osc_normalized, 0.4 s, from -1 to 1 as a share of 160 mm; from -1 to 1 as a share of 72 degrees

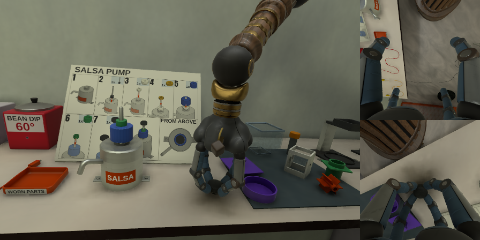R 397 -69 789, 0 -1 -100, 100 -4 0, 32, tips 0 -24 178, 26 0 178, 0 27 178, -25 0 178. L 338 480 1086, 8 -3 -100, -91 -40 -6, 195, tips 0 110 179, 110 0 179, 0 -110 179, -110 0 179. Base. Camera 103 217 1062, 83 -48 -28, -48 -87 7

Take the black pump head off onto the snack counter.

[-0.001, -0.003, -0.014, 0.000, 0.000, 0.000, 0.83, 0.000, 0.000, 0.000, 0.000, 0.000, 0.000, 0.000, 0.000, 0.000, 0.000, 0.000, 0.000, 0.000, 0.000, 0.000, 0.000, 0.000, 0.000, -1.00, 0.000, 0.000, 0.000, 0.000, 0.000, 0.000, 0.000, 0.000, 0.000, 0.000, 0.000, 0.000, 0.000, 0.000, 0.000]
